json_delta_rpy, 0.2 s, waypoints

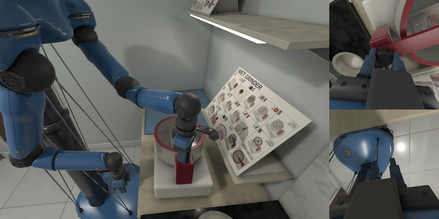R 204 -217 -16, 0 0 -100, 0 -100 0, 26. L 495 -272 283, 0 0 -100, 57 82 0, 37. Base. Camera 409 -621 758, 4 80 -59, 100 -8 -4

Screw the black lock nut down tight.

{"right": {"position": {"x": 0.2, "y": 0.3, "z": 1.0}}, "left": {"position": {"x": 0.8, "y": 0.3, "z": 0.1}, "rotation": {"roll": 0.0, "pitch": -0.2, "yaw": -1.9}, "grip": 0.00}, "base": {"forward": 0.1, "left": -0.3, "turn_left": 0.0}}
